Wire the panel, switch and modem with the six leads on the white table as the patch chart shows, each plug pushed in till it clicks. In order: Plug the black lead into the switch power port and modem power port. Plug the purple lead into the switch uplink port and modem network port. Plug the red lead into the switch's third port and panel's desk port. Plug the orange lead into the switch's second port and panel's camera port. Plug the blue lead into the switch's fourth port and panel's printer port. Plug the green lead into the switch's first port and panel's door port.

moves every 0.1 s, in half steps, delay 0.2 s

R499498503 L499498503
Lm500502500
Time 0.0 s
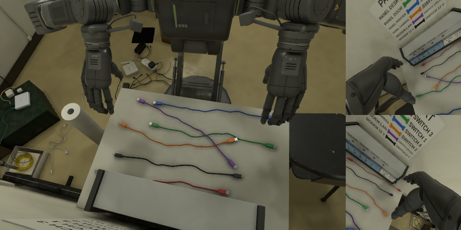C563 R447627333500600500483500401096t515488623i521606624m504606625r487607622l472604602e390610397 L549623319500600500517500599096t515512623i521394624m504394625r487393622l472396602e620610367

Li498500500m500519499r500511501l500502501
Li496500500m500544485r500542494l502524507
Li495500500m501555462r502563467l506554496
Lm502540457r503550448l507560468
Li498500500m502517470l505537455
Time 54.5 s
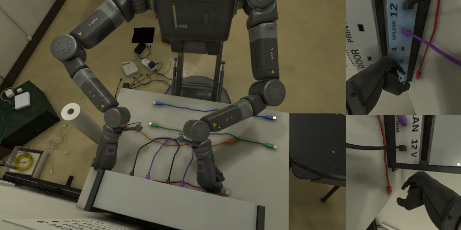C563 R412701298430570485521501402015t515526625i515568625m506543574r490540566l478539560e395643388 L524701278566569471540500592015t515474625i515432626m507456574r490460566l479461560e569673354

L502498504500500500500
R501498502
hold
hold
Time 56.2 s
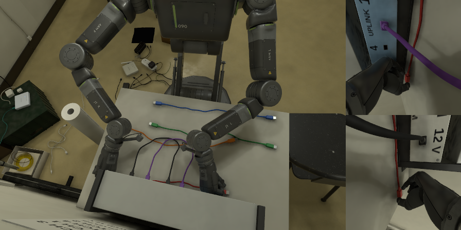C563 R409714294429570488518501402015t515526625i515568625m506543574r490540566l478539560e399649386 L526713275566569471540500592015t515474625i515432626m507456574r490460566l479461560e569677356

R506498511500532500500 L504498516500476500500
R506498508498534501500 L503498514500476500500
R505498504498534501500 L504496512500476500500
R504498503500530500500 L502496508500476500500
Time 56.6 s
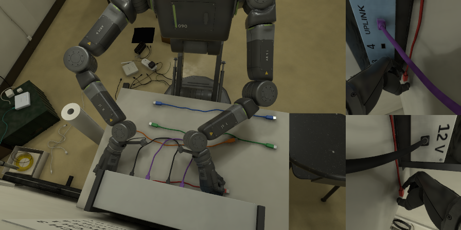C563 R409714296428570502498500400015t515526625i515568625m506543574r490540566l478539560e404651382 L527714277569569481527500596015t515474625i515432626m507456574r490460566l479461560e564677356

R502496504500518500500 L502496504500484500500
hold
R501496502501502502500
hold
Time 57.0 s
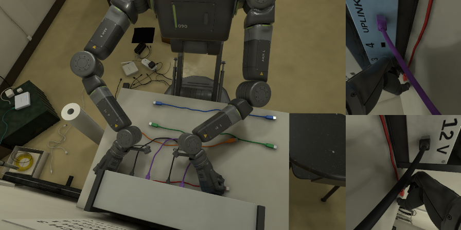C563 R409714297429570512483500401015t515526625i515568625m506543574r490540566l478539560e408652379 L527714279571569489515500599015t515474625i515432626m507456574r490460566l479461560e559677356

R503496501500500500500 L501498502
hold
hold
R500498500t500504500i500497500 L501498497t500497500i500504500
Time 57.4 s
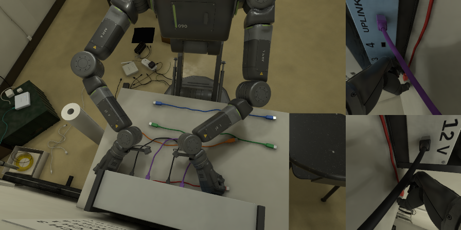C563 R410714297429570512483500401015t515526625i515568625m506543574r490540566l478539560e408652379 L527714279571569489515500599015t515474625i515432626m507456574r490460566l479461560e559677356

Rt500506500i500492500 L499498494t500495500i501506500
R500498500i501490500 L499498494t500495500i501507500
Rt500505500i500494500 L501500497t500495500i501507500
Rt500505500i500496500 Lt500495500i500505500
